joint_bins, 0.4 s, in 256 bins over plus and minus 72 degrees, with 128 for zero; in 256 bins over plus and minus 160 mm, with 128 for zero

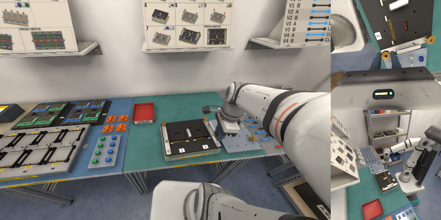R joints 14 -20 135 -1 65 -103, 304 -66 127, 0 -2 -100, 100 -2 0, 27. Torso joints 312. Base. Camera 6 155 549, 73 4 -68, 6 -100 0

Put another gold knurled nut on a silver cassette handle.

90 120 133 128 131 103 1 128 128 128 128
